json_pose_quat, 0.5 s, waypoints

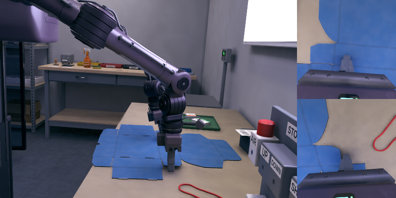R 561 -206 15, 5 0 -100, 1 -100 0, 0. L 559 92 17, 24 1 -97, 1 -100 0, 0. Base. Camera 439 -1074 408, 4 98 -20, 100 -3 6
{"right": {"position": [0.561, -0.206, 0.015], "rotation": [0.002, 1.000, 0.005, 0.024], "gripper": 0.000}, "left": {"position": [0.559, 0.092, 0.017], "rotation": [0.003, -0.993, -0.005, -0.121], "gripper": 0.000}, "base": [0.000, 0.000, 0.000]}

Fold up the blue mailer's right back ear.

{"right": {"position": [0.560, -0.187, 0.040], "rotation": [0.002, 0.998, 0.005, 0.056]}, "left": {"position": [0.557, 0.092, 0.010], "rotation": [-0.001, -0.993, -0.005, -0.120]}, "base": [0.000, 0.000, -0.001]}
